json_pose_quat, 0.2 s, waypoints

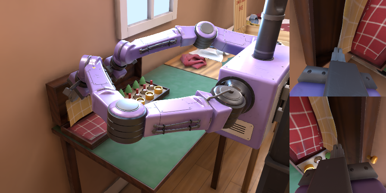R 638 158 152, 61 0 -80, 80 0 61, 2. L 638 338 151, 60 0 -80, -80 0 -60, 2. Base. Camera -137 888 692, 52 -69 -51, -79 -61 0
{"right": {"position": [0.638, 0.158, 0.152], "rotation": [0.224, 0.671, 0.669, 0.228], "gripper": 0.002}, "left": {"position": [0.638, 0.338, 0.151], "rotation": [0.225, -0.671, 0.670, -0.225], "gripper": 0.002}, "base": [0.000, 0.000, 0.000]}

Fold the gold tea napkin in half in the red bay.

{"right": {"position": [0.642, 0.158, 0.151], "rotation": [0.230, 0.669, 0.667, 0.232], "gripper": 0.003}, "left": {"position": [0.644, 0.338, 0.150], "rotation": [0.229, -0.669, 0.668, -0.229], "gripper": 0.003}}
